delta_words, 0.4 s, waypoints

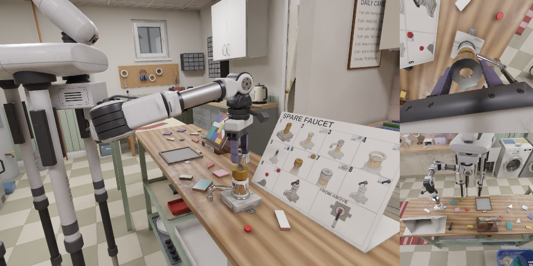R 112 268 690, 0 100 0, -55 0 -84, 58. Base. Camera 439, -1 26 96, 100 6 0

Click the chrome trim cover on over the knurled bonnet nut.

R down 24 near 1 tipaway 0 close 10 B500500500
